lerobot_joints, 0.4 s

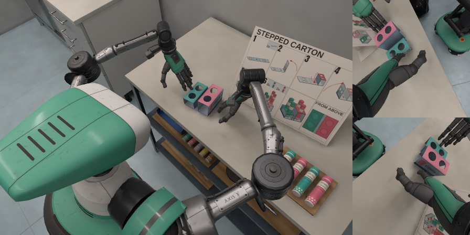R joints 112 31 -95 76 -77 84 135, 586 -133 51, 0 -46 -89, 2 89 -46, 61, tips 90 72 72, 27 143 96, 4 153 102, -18 145 98, -38 123 85. L joints 105 44 -79 82 94 -96 -46, 571 233 79, -4 49 -87, -8 87 49, 65, tips 90 -72 73, 26 -143 96, 5 -161 91, -17 -145 98, -39 -125 83. Torso joints 147. Base. Camera 59 -368 878, 37 44 -82, 65 -75 -10
{"right_j1.pos": 112.3, "right_j2.pos": 30.9, "right_j3.pos": -94.7, "right_j4.pos": 75.9, "right_j5.pos": -77.2, "right_j6.pos": 83.8, "right_j7.pos": 135.4, "right_grip.pos": 64, "right_thumb_x.pos": 90.1, "right_thumb_y.pos": 72.0, "right_thumb_z.pos": 72.4, "right_index_x.pos": 26.8, "right_index_y.pos": 143.4, "right_index_z.pos": 96.3, "right_middle_x.pos": 4.5, "right_middle_y.pos": 152.9, "right_middle_z.pos": 102.1, "right_ring_x.pos": -17.6, "right_ring_y.pos": 145.0, "right_ring_z.pos": 97.8, "right_little_x.pos": -38.1, "right_little_y.pos": 123.1, "right_little_z.pos": 84.8, "left_j1.pos": 104.8, "left_j2.pos": 44.0, "left_j3.pos": -78.7, "left_j4.pos": 81.7, "left_j5.pos": 94.0, "left_j6.pos": -95.8, "left_j7.pos": -46.3, "left_grip.pos": 68, "left_thumb_x.pos": 90.2, "left_thumb_y.pos": -71.9, "left_thumb_z.pos": 72.5, "left_index_x.pos": 26.3, "left_index_y.pos": -143.4, "left_index_z.pos": 96.3, "left_middle_x.pos": 5.1, "left_middle_y.pos": -161.5, "left_middle_z.pos": 90.9, "left_ring_x.pos": -17.3, "left_ring_y.pos": -144.5, "left_ring_z.pos": 97.6, "left_little_x.pos": -38.7, "left_little_y.pos": -124.8, "left_little_z.pos": 83.3, "t1.pos": 146.5, "forward.pos": 0.0, "left.pos": 0.0, "turn_left.pos": 0.0}

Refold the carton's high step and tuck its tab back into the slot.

{"right_j1.pos": 112.3, "right_j2.pos": 30.9, "right_j3.pos": -94.8, "right_j4.pos": 76.0, "right_j5.pos": -77.2, "right_j6.pos": 83.8, "right_j7.pos": 135.5, "right_grip.pos": 63, "right_thumb_x.pos": 90.5, "right_thumb_y.pos": 71.8, "right_thumb_z.pos": 72.4, "right_index_x.pos": 26.8, "right_index_y.pos": 143.8, "right_index_z.pos": 96.0, "right_middle_x.pos": 4.5, "right_middle_y.pos": 152.6, "right_middle_z.pos": 102.4, "right_ring_x.pos": -17.6, "right_ring_y.pos": 145.0, "right_ring_z.pos": 98.3, "right_little_x.pos": -38.5, "right_little_y.pos": 123.4, "right_little_z.pos": 84.1, "left_j1.pos": 104.8, "left_j2.pos": 43.4, "left_j3.pos": -79.2, "left_j4.pos": 81.4, "left_j5.pos": 93.5, "left_j6.pos": -96.1, "left_j7.pos": -46.2, "left_grip.pos": 63, "left_thumb_x.pos": 90.2, "left_thumb_y.pos": -72.0, "left_thumb_z.pos": 72.5, "left_index_x.pos": 26.4, "left_index_y.pos": -143.3, "left_index_z.pos": 96.4, "left_middle_x.pos": 2.8, "left_middle_y.pos": -151.0, "left_middle_z.pos": 105.1, "left_ring_x.pos": -17.6, "left_ring_y.pos": -144.9, "left_ring_z.pos": 97.4, "left_little_x.pos": -38.7, "left_little_y.pos": -124.9, "left_little_z.pos": 83.4, "t1.pos": 146.4, "forward.pos": 0.0, "left.pos": 0.0, "turn_left.pos": 0.0}
